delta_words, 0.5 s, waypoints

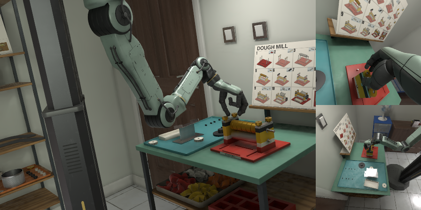R 286 391 1515, 0 100 0, 98 0 -20, 31, tips 19 31 148, 30 81 150, 8 81 149, -13 49 71. Base. Camera 1300, -3 20 98, 99 16 0

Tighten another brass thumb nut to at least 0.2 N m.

R down 1 near 1 ccw 27 open 1t500500501i500501500m501500501r500499508 B500500500
